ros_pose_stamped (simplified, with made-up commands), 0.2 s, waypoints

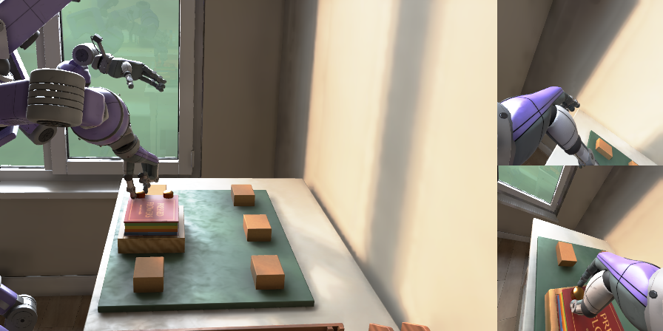R 429 -123 105, 0 0 -100, 75 66 0, 16, tips 15 25 124, 15 69 126, 6 43 74, -10 40 66. L 504 267 309, 39 -80 -45, -90 -44 0, 96, tips 15 12 123, 21 -106 124, 4 -106 125, -13 -107 122. Base. Camera 262 -1482 625, 30 90 -31, 95 -30 5
right_pose: {position: {x: 0.4289, y: -0.1235, z: 0.1054}, orientation: {x: 0.413, y: 0.911, z: -0.001, w: 0.001}}
right_gripper: {position: 0.0155}
right_thumb: {thumb_x: 0.0151, thumb_y: 0.0253, thumb_z: 0.1240}
right_index: {index_x: 0.0155, index_y: 0.0687, index_z: 0.1255}
right_middle: {middle_x: 0.0059, middle_y: 0.0429, middle_z: 0.0735}
right_ring: {ring_x: -0.0098, ring_y: 0.0398, ring_z: 0.0656}
left_pose: {position: {x: 0.5041, y: 0.2668, z: 0.3094}, orientation: {x: 0.723, y: -0.448, z: 0.446, w: 0.279}}
left_gripper: {position: 0.0960}
left_thumb: {thumb_x: 0.0150, thumb_y: 0.0120, thumb_z: 0.1231}
left_index: {index_x: 0.0211, index_y: -0.1056, index_z: 0.1242}
left_middle: {middle_x: 0.0040, middle_y: -0.1062, middle_z: 0.1253}
left_ring: {ring_x: -0.0126, ring_y: -0.1069, ring_z: 0.1215}
base: {forward: 0.0000, left: 0.0000, turn_left: 0.000}

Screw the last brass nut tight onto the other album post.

right_pose: {position: {x: 0.4296, y: -0.1228, z: 0.1052}, orientation: {x: 0.414, y: 0.910, z: -0.001, w: 0.000}}
right_gripper: {position: 0.0106}
right_thumb: {thumb_x: 0.0151, thumb_y: 0.0288, thumb_z: 0.1245}
right_index: {index_x: 0.0155, index_y: 0.0636, index_z: 0.1255}
right_middle: {middle_x: 0.0058, middle_y: 0.0431, middle_z: 0.0738}
right_ring: {ring_x: -0.0098, ring_y: 0.0398, ring_z: 0.0657}
left_pose: {position: {x: 0.5042, y: 0.2670, z: 0.3093}, orientation: {x: 0.723, y: -0.448, z: 0.446, w: 0.279}}
base: {forward: 0.0001, left: 0.0004, turn_left: 0.000}
